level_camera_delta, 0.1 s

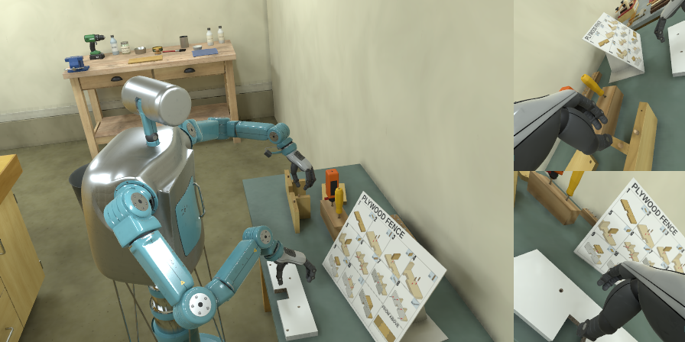R 41 990 1100, 1 100 1, 99 -1 16, 74, tips 15 2 125, 21 91 125, 4 91 125. L 106 897 1523, -1 100 -3, -85 1 53, 19, tips 15 -30 124, 24 -63 125, 6 -63 125. Base. Camera 1055, -4 47 88, 100 8 0

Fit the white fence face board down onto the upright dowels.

R502504493500501500501t500500500i500501500m500500500 L500500500500500500501t500499500i500500500m500500500 B500500500
